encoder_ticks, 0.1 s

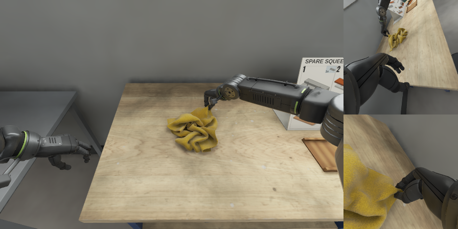R joints 88 36 -107 74 81 -35 20, 662 -169 930, 2 1 -100, 91 42 2, 0, tips 12 28 104, 20 40 105, 5 41 105, -8 36 47, -18 35 43. L joints 116 100 -118 138 96 -56 -20, 342 270 1011, 0 0 -100, -57 82 0, 34, tips 12 -16 104, 20 -62 105, 5 -62 105, -8 -34 56, -18 -33 50. Torso joints 749. Base. Head 0 46. Camera 134 1 1421, 70 0 -72, 0 -100 0
3054,2457,826,2884,2965,1650,2281,0,12,28,104,20,40,105,5,41,105,-8,36,47,-18,35,43,3367,3189,700,3620,3144,1411,1826,34,12,-16,104,20,-62,105,5,-62,105,-8,-34,56,-18,-33,50,749,0,0,2048,2047,2568

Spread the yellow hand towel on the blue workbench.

3102,2485,842,2940,2959,1613,2282,0,17,60,88,14,25,97,3,26,95,-9,36,47,-18,35,43,3367,3189,700,3621,3144,1411,1826,34,13,-16,104,20,-62,105,5,-62,105,-8,-34,55,-18,-33,49,749,0,0,2048,2047,2568
